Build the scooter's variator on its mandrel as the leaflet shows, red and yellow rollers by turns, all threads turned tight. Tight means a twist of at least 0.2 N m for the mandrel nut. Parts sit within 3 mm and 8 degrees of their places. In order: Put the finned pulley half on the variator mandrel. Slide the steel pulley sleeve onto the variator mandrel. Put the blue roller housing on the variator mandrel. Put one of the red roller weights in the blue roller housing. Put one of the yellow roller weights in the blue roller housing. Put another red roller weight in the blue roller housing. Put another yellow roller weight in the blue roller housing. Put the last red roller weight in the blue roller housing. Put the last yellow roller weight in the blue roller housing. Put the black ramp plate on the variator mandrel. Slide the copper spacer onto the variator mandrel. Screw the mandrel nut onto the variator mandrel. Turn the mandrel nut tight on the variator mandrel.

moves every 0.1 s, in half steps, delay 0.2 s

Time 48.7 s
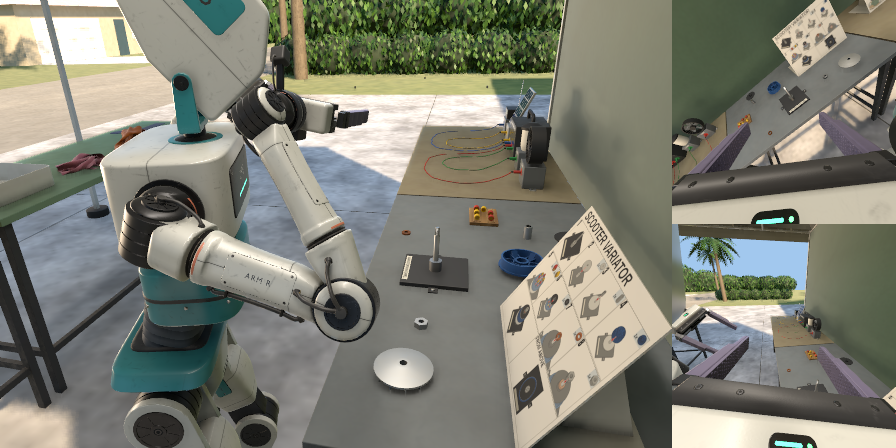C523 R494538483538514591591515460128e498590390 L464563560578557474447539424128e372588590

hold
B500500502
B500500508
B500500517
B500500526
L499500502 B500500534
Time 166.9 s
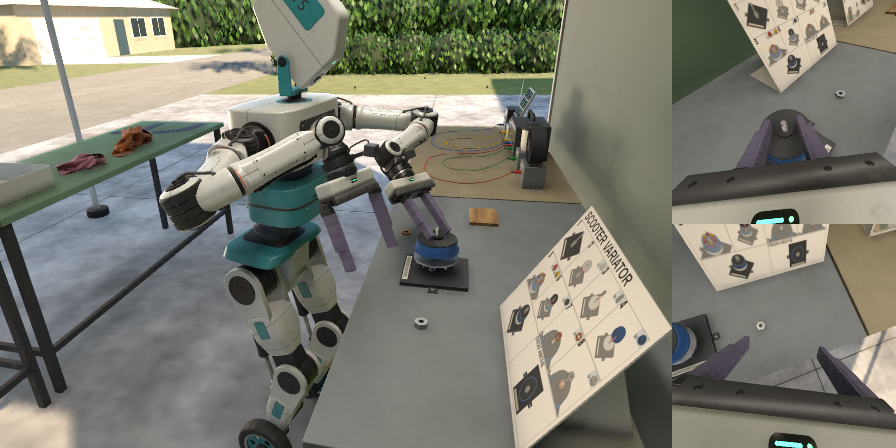C523 R513611465531591473435500424126e426576457 L559625522543562434416500446046e566575632

R526514591504466505500 L520446554508482513500
R528512595504464505460 L529474586508480513500
R530512599504462505460 L537492606508480513500e502482588
R527514600504464505460 L540500610509480516500e495486588
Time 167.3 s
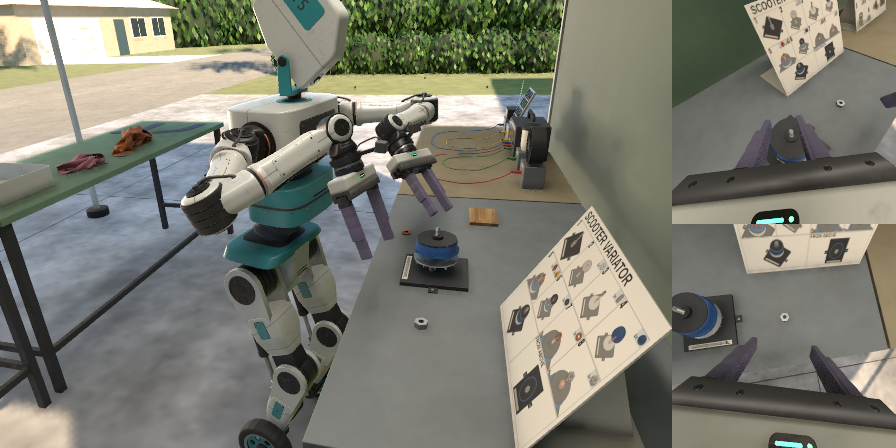C523 R518613482532593481452499412088e437578457 L561611528544568441422496438046e567566635

R526514599503464502500 L538502609510478514500e492494588
R527512597504462501500 L536504608510478514500e486494587
R528514598504462501500 L538504609510476514500
R528512598504464501500 L540504610509476511500
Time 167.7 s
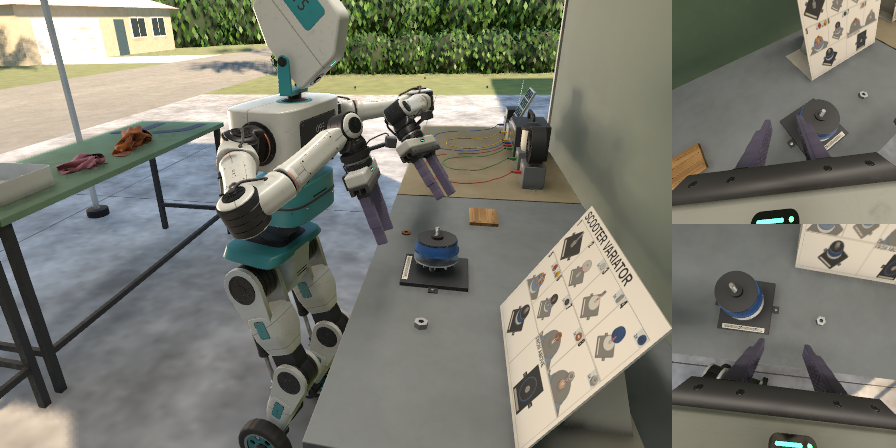C523 R524616503533594492478500402061e453581459 L569610551544576452433493426046e566563654

R528512598504464498500 L538502609509476511500
R527512597504464498500 L537502611509476511500
R527512597504464498500 L537502611511476509500
R530512596503464495500 L538500609511476509500e461498566
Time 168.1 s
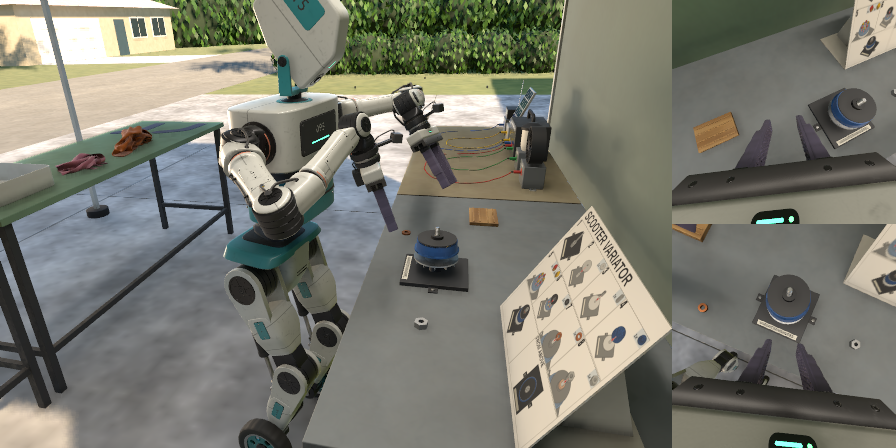C523 R530619525534594504506502400046e468585465 L577610575544582465447492415046e560563672

R527512597504462493500 L537500606511476509500e461496558
R527512597504462493500 L534500604510476507500
R527512597504464491500 L532500593508478506500
R527512597504464491500 L526500580507482504500
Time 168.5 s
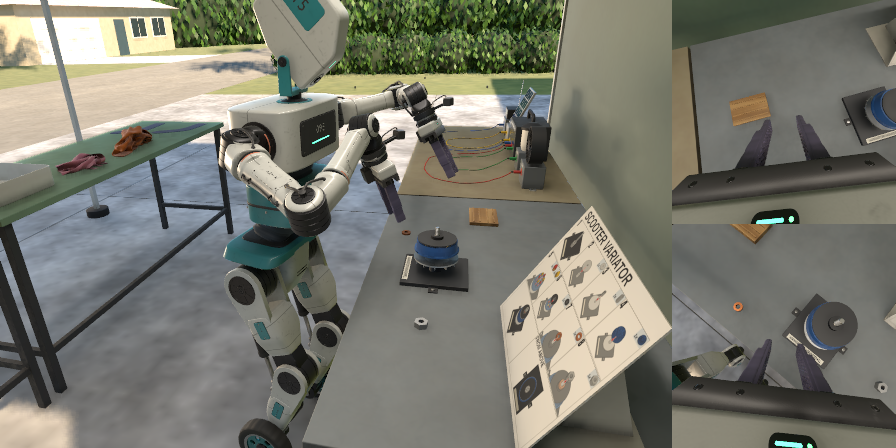C523 R535622546533593515534504406046e481588474 L585611599543588479464495407046e551564688

R527512597504464491500 L521500562507486504500
R526514594504466491500 L517500547506488502500
R525528589505468489500 L510500528
R523542580505470489500 L506500516502496501500
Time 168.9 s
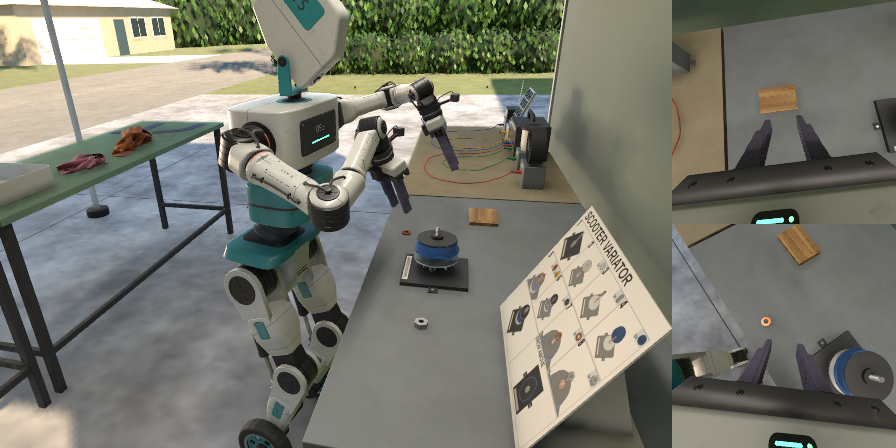C523 R541624568533591527558503419046e492590485 L591611617542590489477498403046e545565696

R518556560503482492500 L503500507
R513564538
R509560518
R504548508
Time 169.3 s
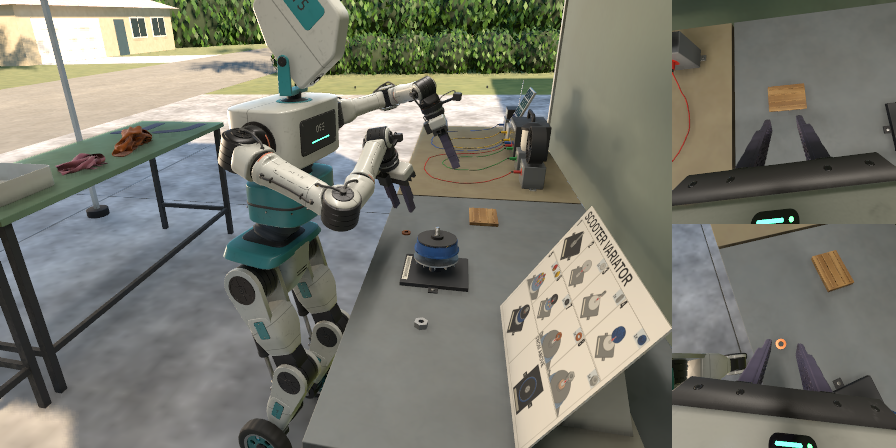C523 R546633585532588535574500433046e497595494 L592611621541591492481500402046e543566697

R502534501
R500520500
R501510498
hold
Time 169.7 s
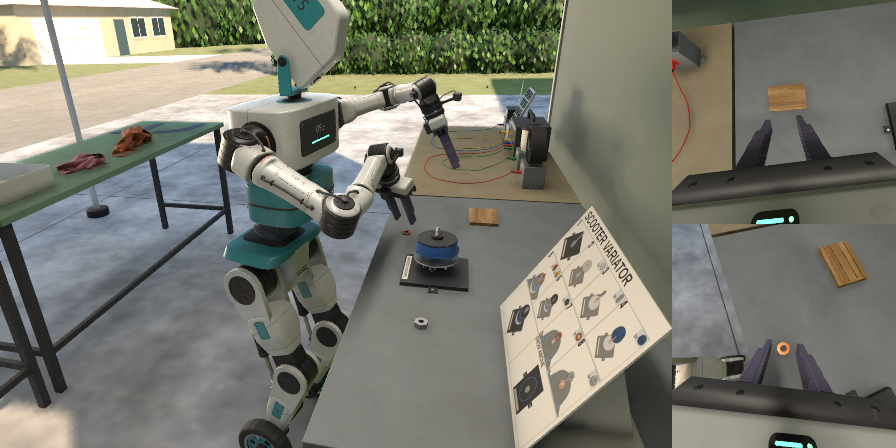C523 R547644588533588536574500433046e496601496 L592611621541591492481500402046e543566697

hold
hold
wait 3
R504516505
R507532507
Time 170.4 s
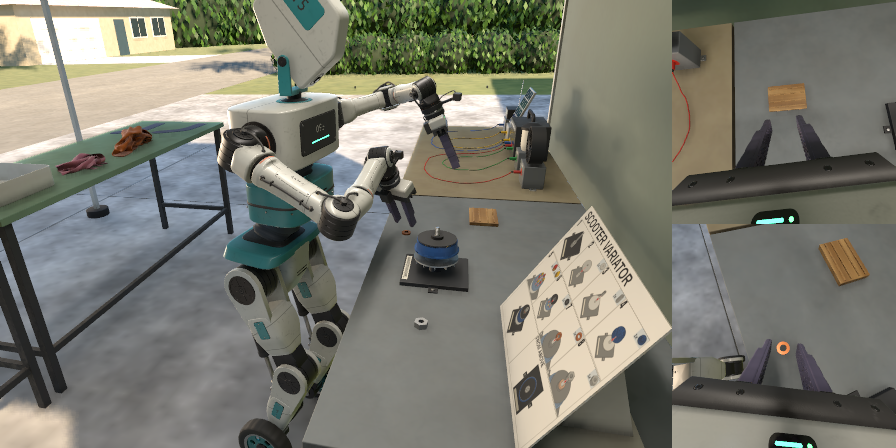C523 R547645588533587536574500432046e496601496 L592611621541591492481500402046e543566697

R507536507
R506530506
R504520505
R502512504500500500460
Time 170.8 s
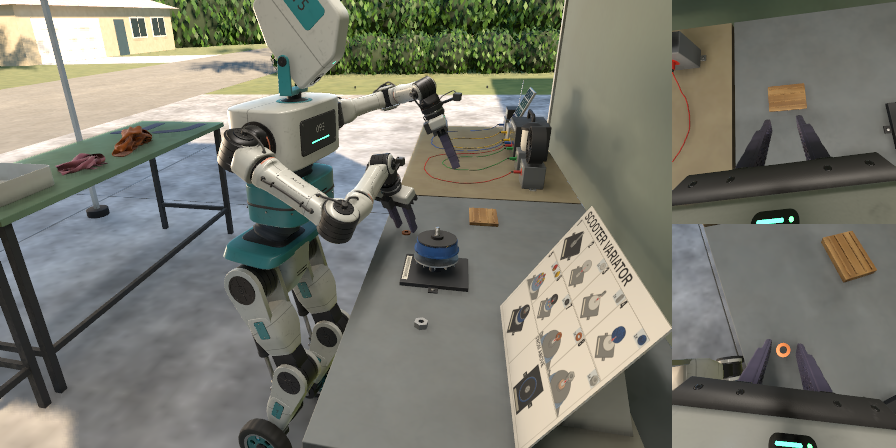C523 R549651589533588536574500432046e495604498 L592611621541591492481500402046e543566697

R502506501500500500460
R500502500500500500460
hold
R500500500500500500460
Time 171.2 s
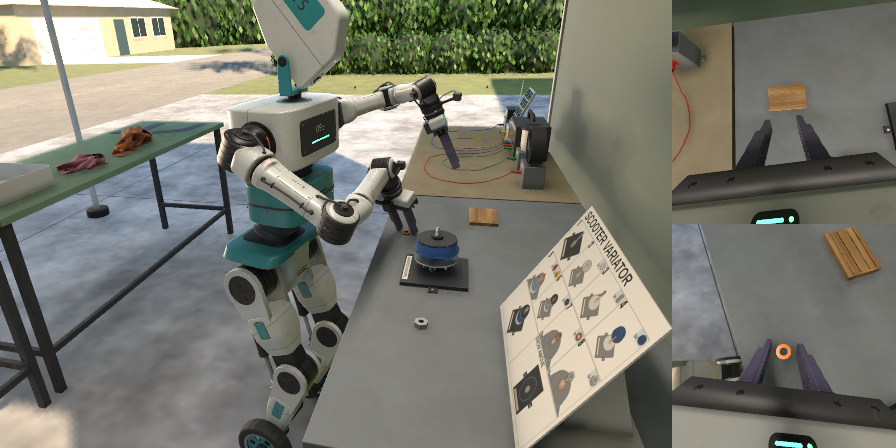C523 R549654590533588536574500432046e495605498 L592611621541591492481500402046e543566697

R500500500500500500473
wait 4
R501476498499506502500
R502450494499514502500
R503430481498522503500
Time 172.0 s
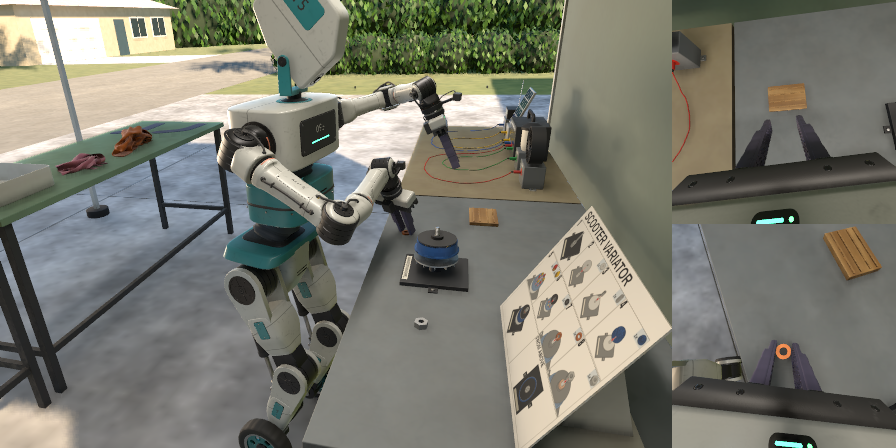C523 R549654590533588536574500432027e495605498 L592611621541591492481500402046e543566697

R507420461498528503500
R510424437498532503500
R513436415498534503500
R514446403499532502500
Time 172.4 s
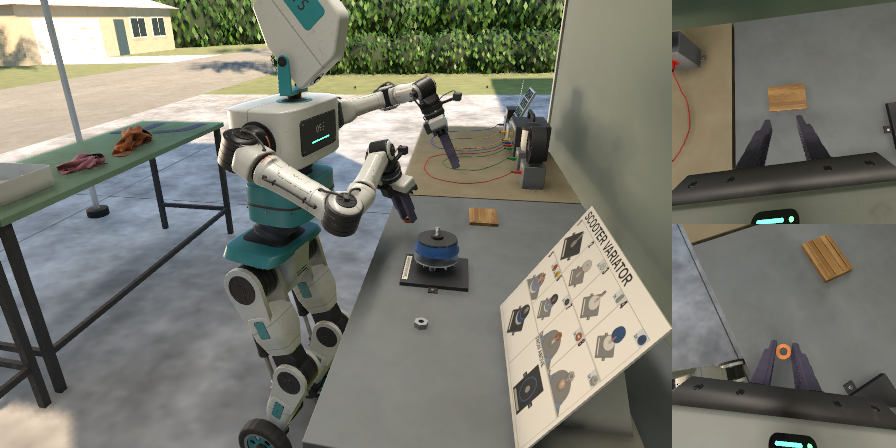C523 R550640585536588529562500422027e498599498 L592611621541591492481500402046e543566697

R516450400497532501500
R515452402497534501500
R515452402500534500500
R516452400498532499500
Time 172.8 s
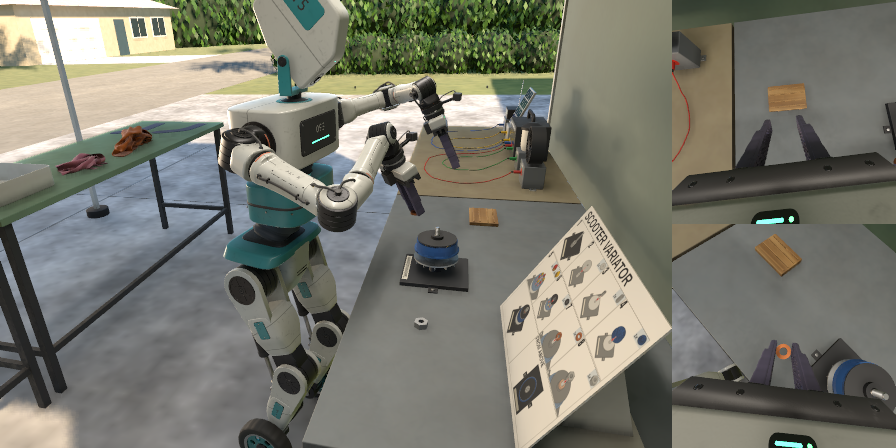C523 R553627565541589519541500409027e495592489 L592611621541591492481500402046e543566697

R516458400498532499500
R515474405499530497500
R514492411499528497500
R511506426499524497500
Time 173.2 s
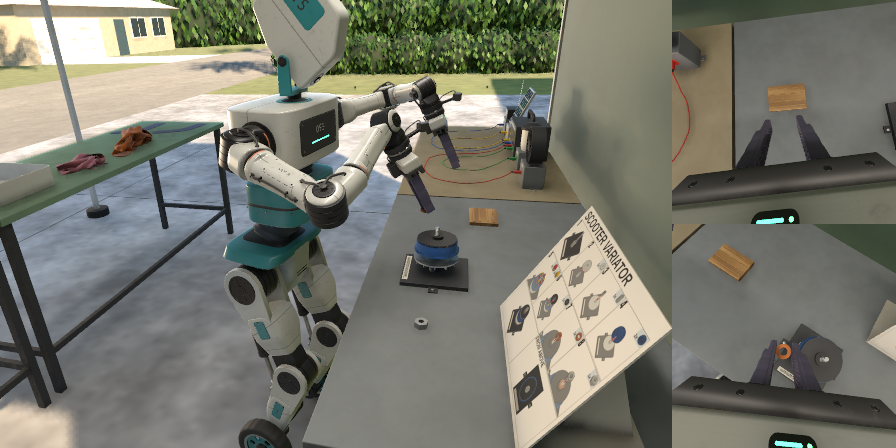C523 R557617543545589508517500401027e489586480 L592611621541591492481500402046e543566697

R510514442499518497500
R507514461499512497500
R504510476499508497500
R501504488
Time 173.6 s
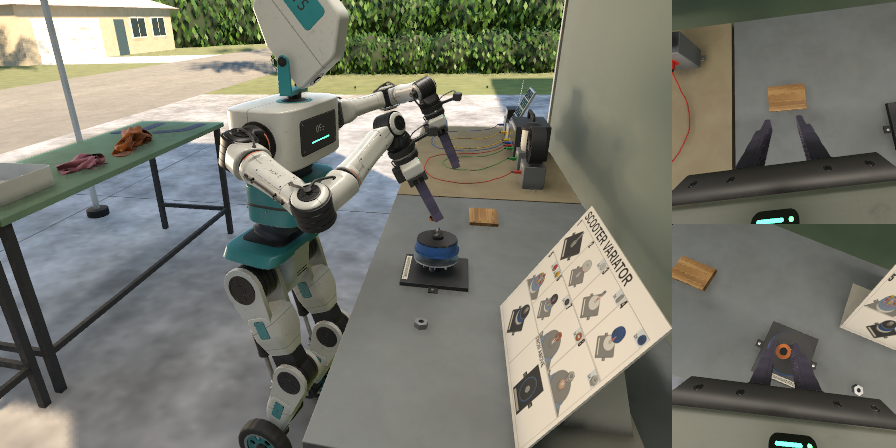C523 R559617527547588500499500400027e482587474 L592611621541591492481500402046e543566697

hold
hold
hold
hold
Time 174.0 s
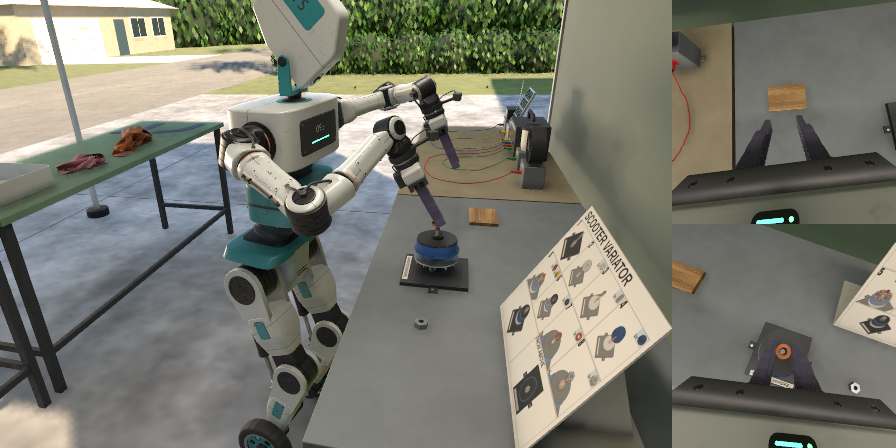C523 R560618524549587498496500400027e480587473 L592611621541591492481500402046e543566697

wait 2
R502508501501500503500
R503514502
R502516501501500503500
R500516500
R500516500
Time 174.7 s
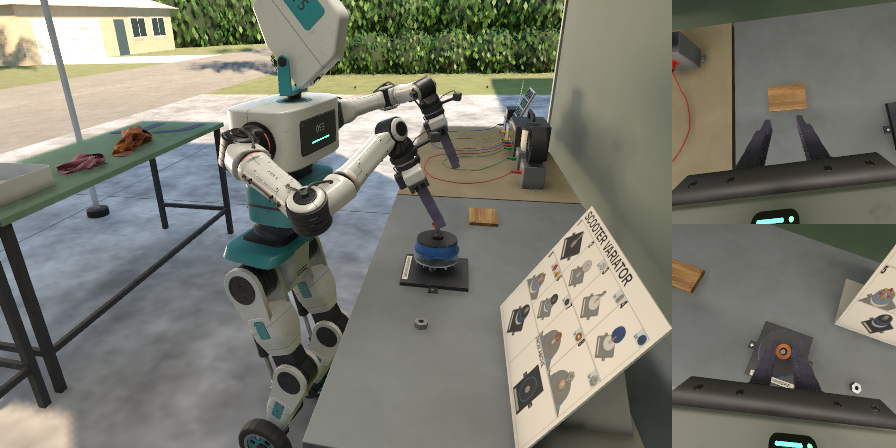C523 R560620524547588498496500400027e481588474 L592611621541591492481500402046e543566697

R500516500
R500516500
R500514500
R500510500
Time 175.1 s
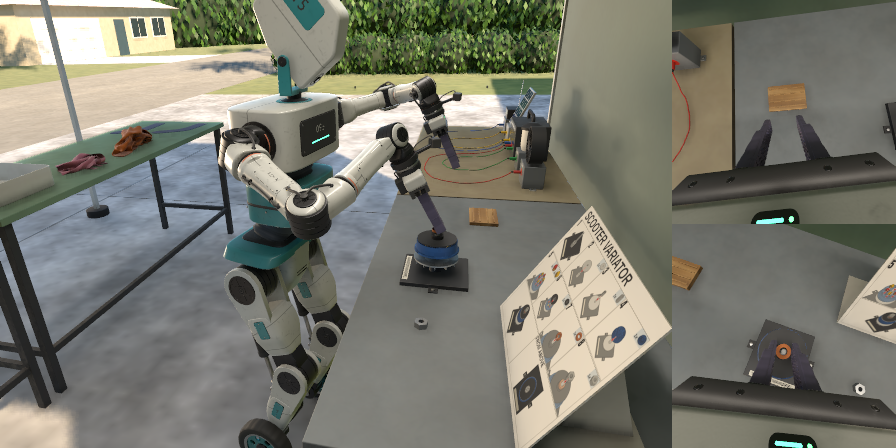C523 R560623524547588498496500400027e480590474 L592611621541591492481500402046e543566697

R500506500
R500504500
hold
hold
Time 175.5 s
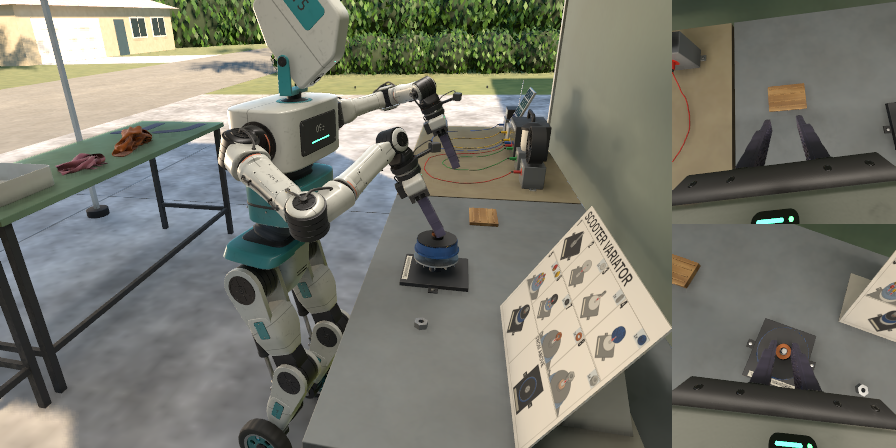C523 R560625524547588498496500400027e480591474 L592611621541591492481500402046e543566697

R500502500500500500513
hold
hold
hold
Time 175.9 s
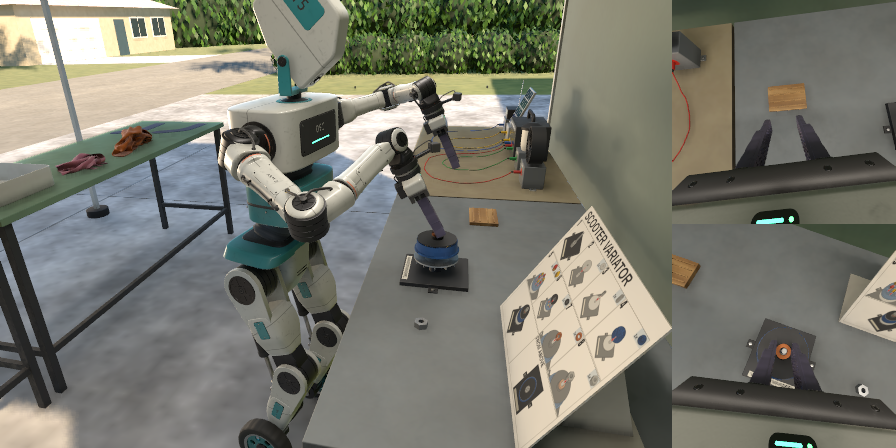C523 R560625524547588498496500400027e480591473 L592611621541591492481500402046e543566697

R500500500
hold
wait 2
R500478500499498502500
R498458499498494503500
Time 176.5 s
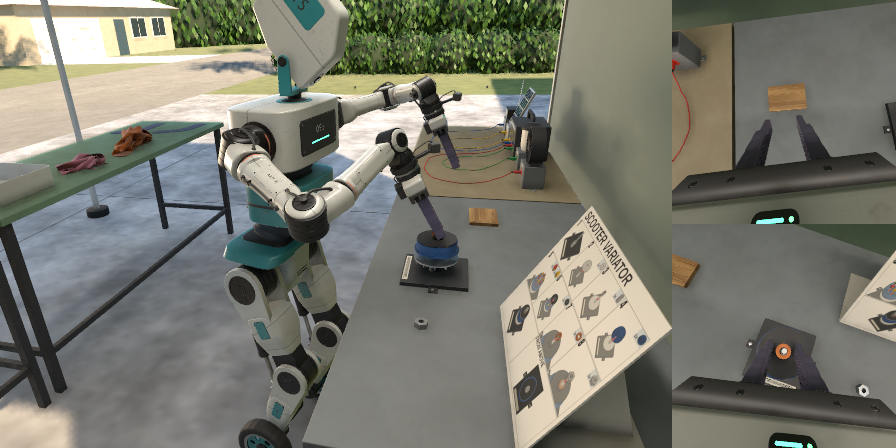C523 R560626524547588498496500400040e480591473 L592611621541591492481500402046e543566697

R498448496493486507500
R494450487488478511506
R487464470488472514500
R482482452488470514500
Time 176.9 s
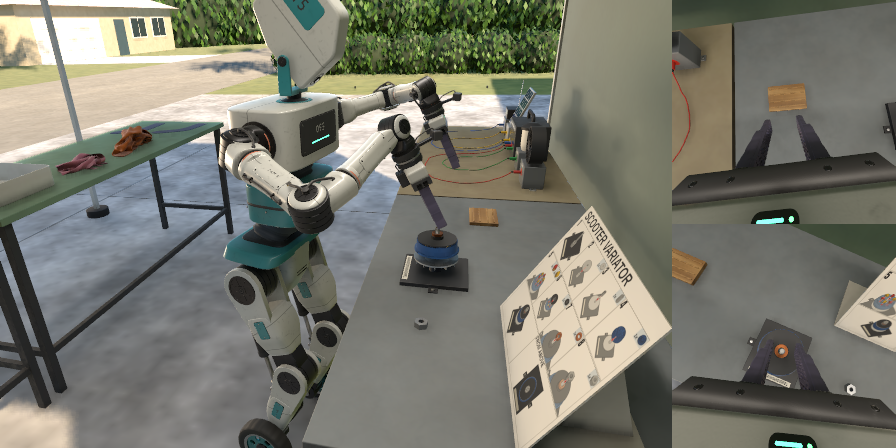C523 R560617523544590498504496400040e482586474 L592611621541591492481500402046e543566697

R479498441488470514500
R478508440488468514500
R478512440490468515500
R478512440490468515500
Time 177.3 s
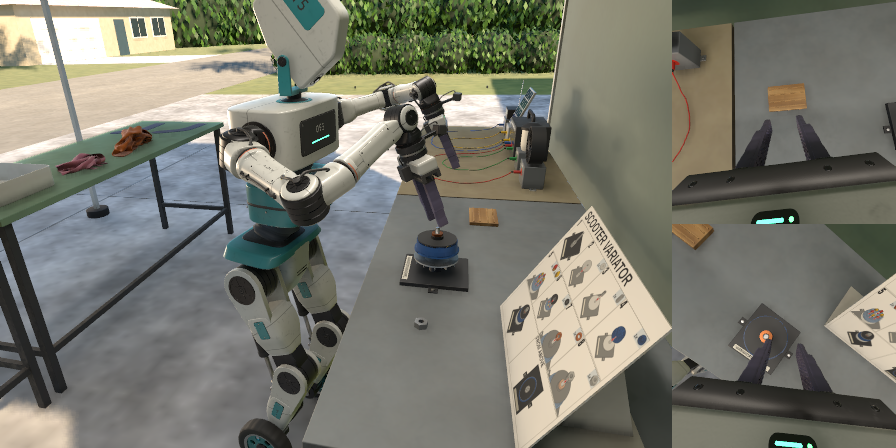C523 R556614513535594499527489404046e479580471 L592611621541591492481500402046e543566697

R477512441491468513500
R478512442491468513500
R479512441493468514500
R478512440493468514500
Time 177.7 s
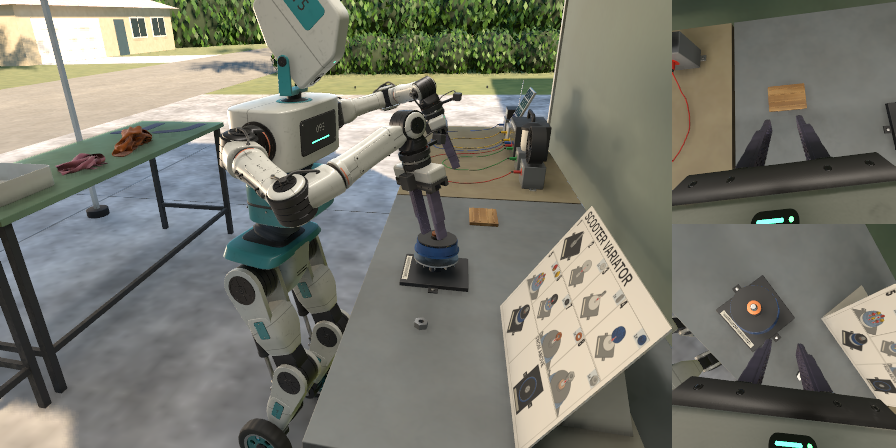C523 R551617499525597500551487415046e473579467 L592611621541591492481500402046e543566697

R478512440494468513500
R478512440496468514500
R478512440496466514500
R477514441496466514500
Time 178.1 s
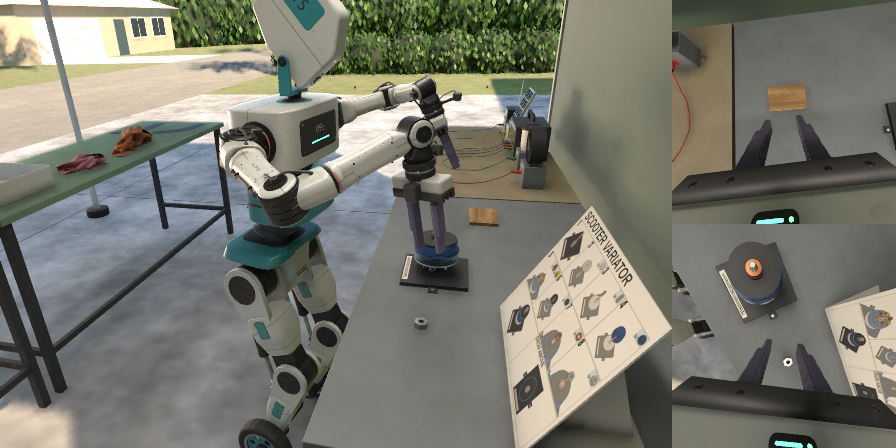C523 R546619486515599500571490431046e469578464 L592611621541591492481500402046e543566697

R479520445497468515500
R479530448498468513500
R483548453499476509500
R486566460498486506500
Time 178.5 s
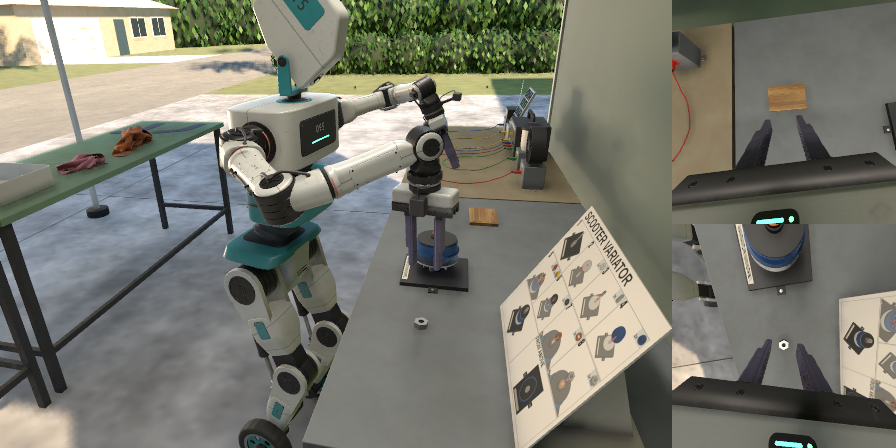C523 R541623474504600500587497451046e468577464 L592611621541591492481500402046e543566697

R491572474
R498566489
R499554497
R500542500
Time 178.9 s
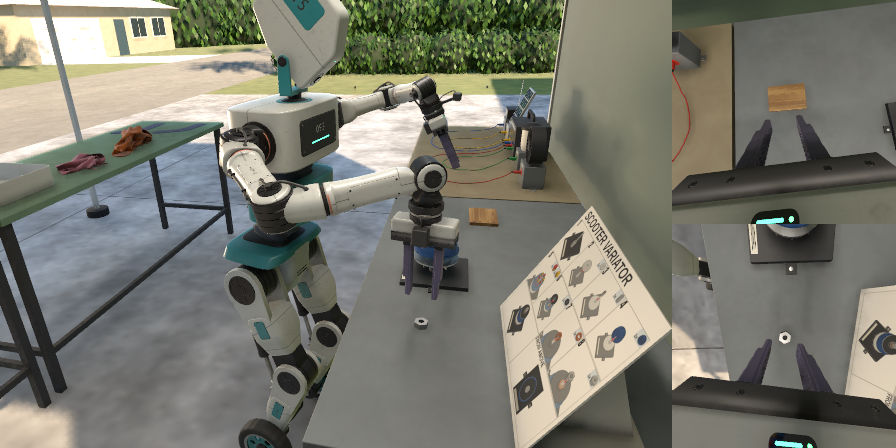C523 R539637466500600500591501459046e465581463 L592611621541591492481500402046e543566697

R500526500
R500514500
R500506500
hold
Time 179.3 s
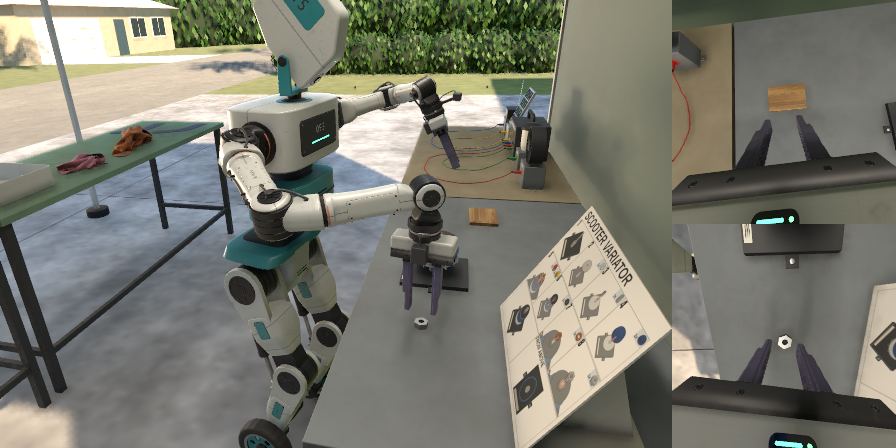C523 R539645466500600500591500459046e464585463 L592611621541591492481500402046e543566697

hold
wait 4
R503518499
R503536499
R502540501
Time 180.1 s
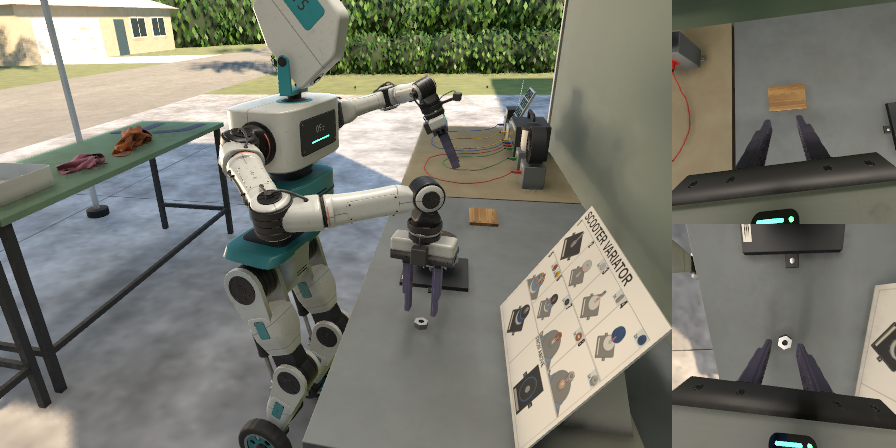C523 R539646466500600500591500459046e464585463 L592611621541591492481500402046e543566697

R503532499
R502522501
R500514500500500500460
R500506500501500498460
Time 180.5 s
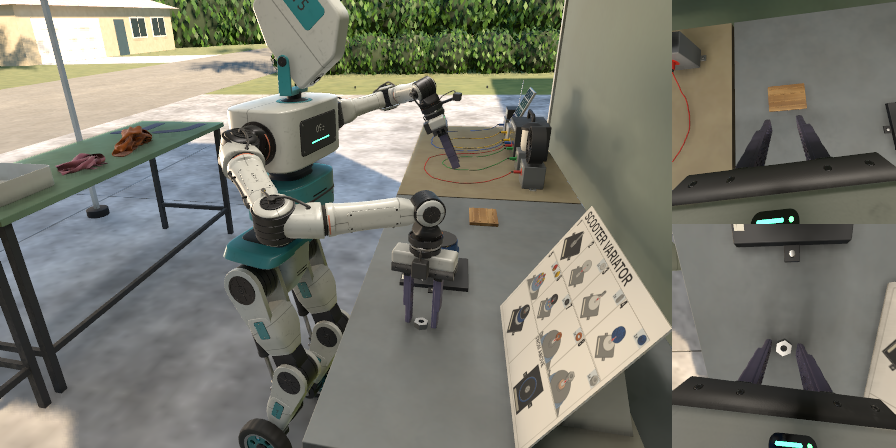C523 R539654466500600500591500459046e464588464 L592611621541591492481500402046e543566697

R500502500501500498460
R500500500500500500500
R500500500
R500500500500500500468
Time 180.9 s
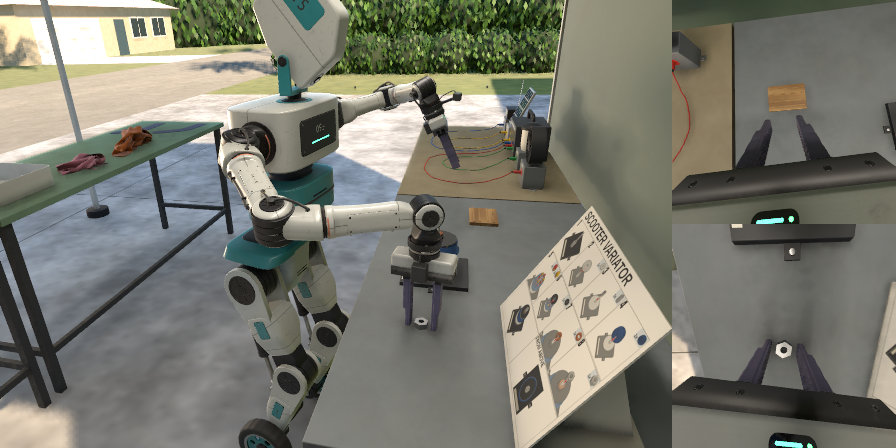C523 R539655466500600500591500459043e464589464 L592611621541591492481500402046e543566697

hold
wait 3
R500486500500490500500
R500472500500482500500
R501458503500474500500
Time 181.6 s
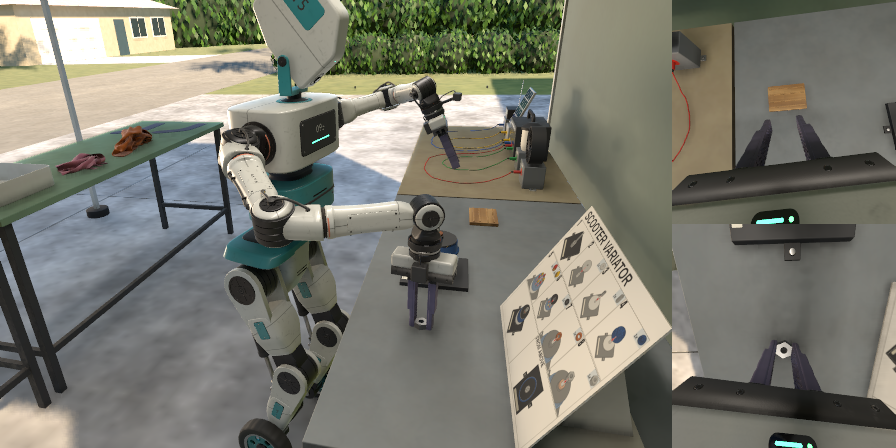C523 R539655466500600500591500459026e464589464 L592611621541591492481500402046e543566697

R503448507500468500500
R506446513500464500500
R508448524499462502500
R511454534499462502500
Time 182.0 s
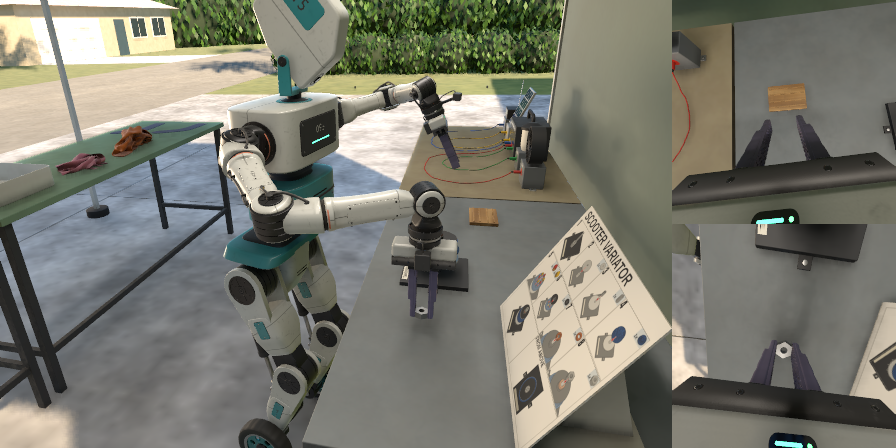C523 R540646467501600500597500477026e464585463 L592611621541591492481500402046e543566697

R514460540500462500500
R515466546502462501500
R516470552502462501500
R516474552500462500500
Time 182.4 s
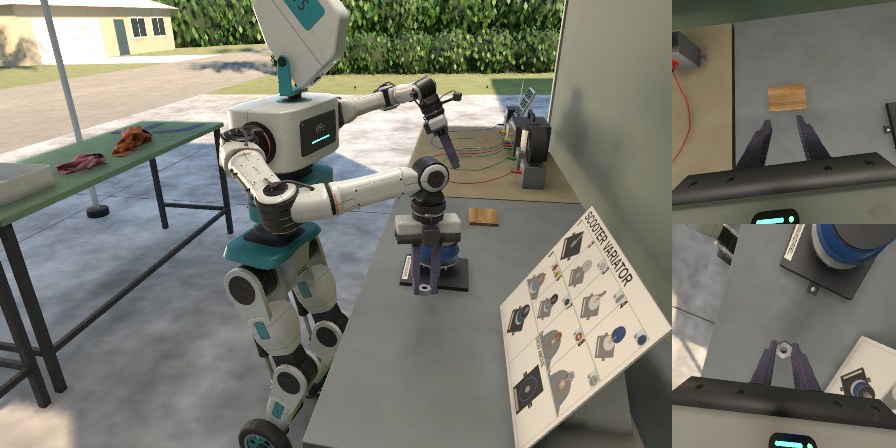C523 R542636474500600500600500506026e468581464 L592611621541591492481500402046e543566697

R516474552500462500500
R516474552500462500500
R517474550500462500500e524478514
R517474550500462500500e524472514
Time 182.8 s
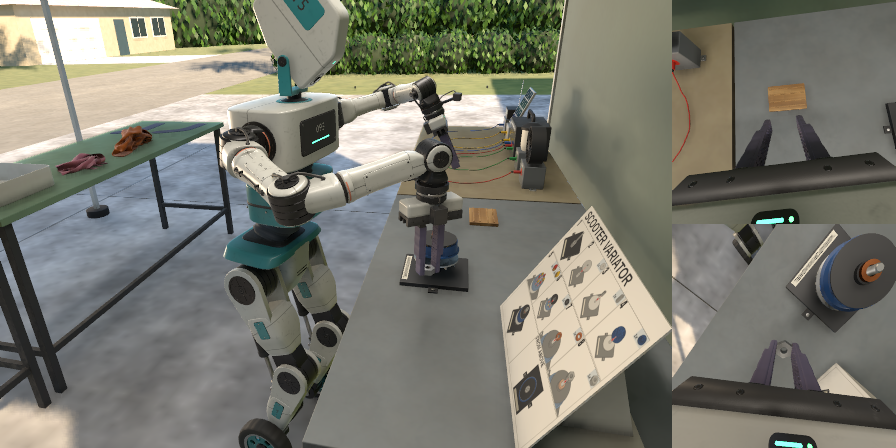C523 R545630485500600500594500535026e474578467 L592611621541591492481500402046e543566697

R516474552502462501500e529472517
R517474550502462501500e528474519
R519472551501462498500e527468520 Le501498498
R518476553501462498500e529474522
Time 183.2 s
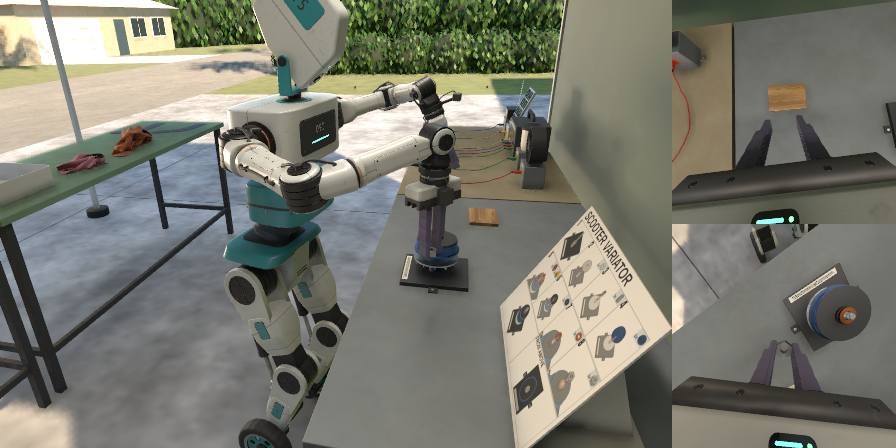C523 R549625496499600500580500560026e480573471 L592611621541591492481500402046e543566697

R517480554500462500500e528482526
R517488554500462500500 Le499504502
R518492553500464500500
R517494550501466498500
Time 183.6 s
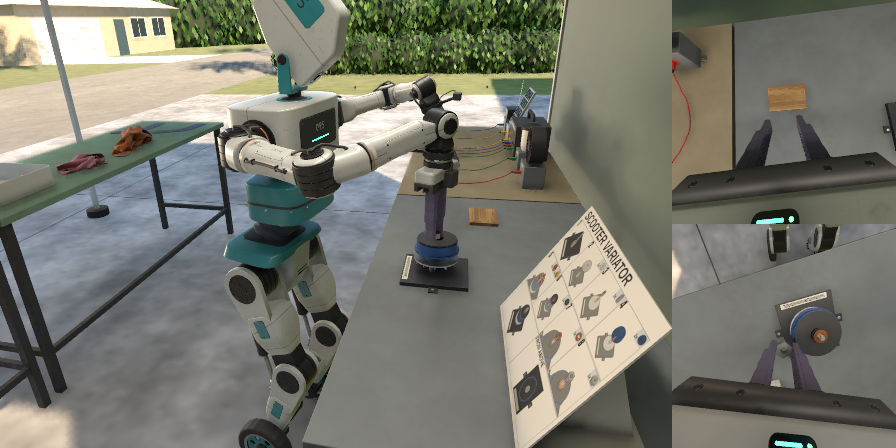C523 R553619508500600500559500581026e487567476 L592611621541591492481500402046e543566697

R515502546500468500500
R512504539500474500500
R511504531500480500500
R508504520501486498500
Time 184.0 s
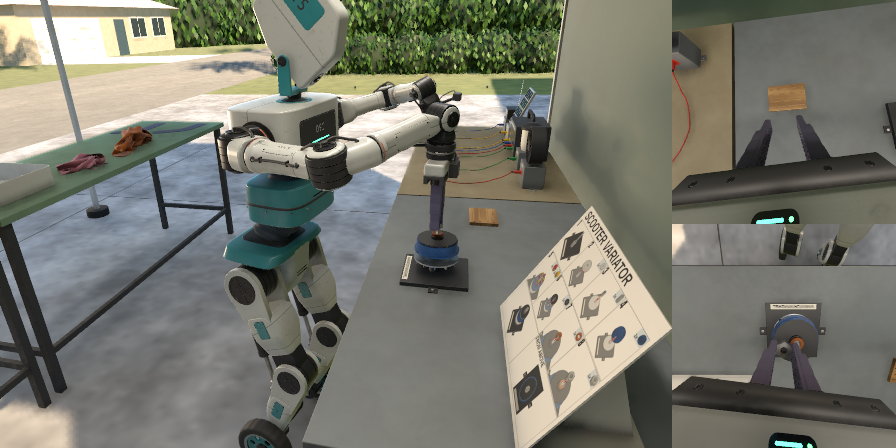C523 R556618519500600500536500593026e493566482 L592611621541591492481500402046e543566697

R504504512501492498500
R501502506500496500500
hold
hold
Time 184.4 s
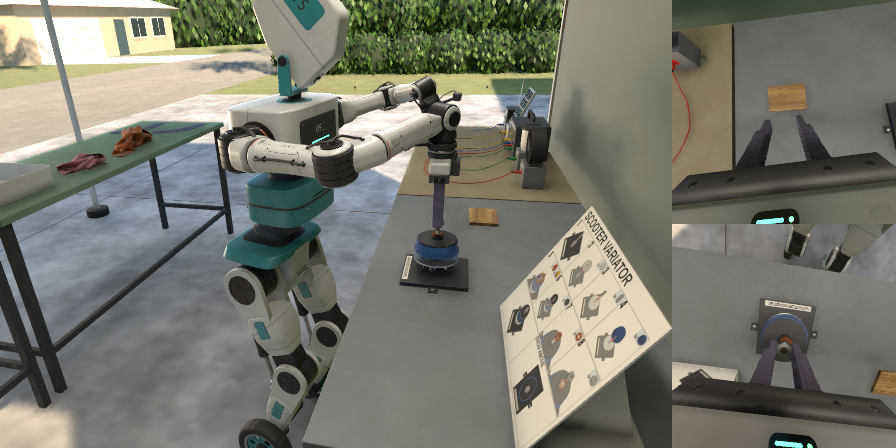C523 R558619524500600500525500597026e495566485 L592611621541591492481500402046e543566697

hold
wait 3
R500504500
R502510501
R502514501
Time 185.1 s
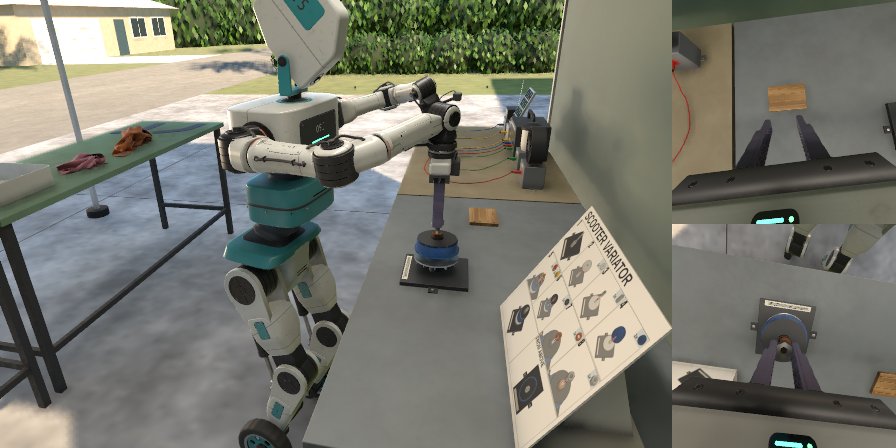C523 R558619524500600500524500597026e495566485 L592611621541591492481500402046e543566697

R500514500
R500512500
R500512500
R500510500
